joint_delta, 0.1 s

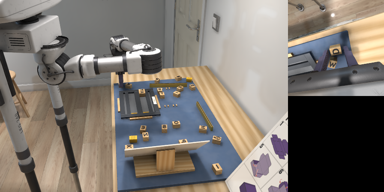R joints -6 93 -94 124 -90 85 -63, 387 370 38, 0 0 -100, -24 97 0, 43. Torso joints 657. Base. Camera 744 -839 677, -16 85 -50, 98 18 -3

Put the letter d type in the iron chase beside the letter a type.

R500500499500499499500481 B500500500
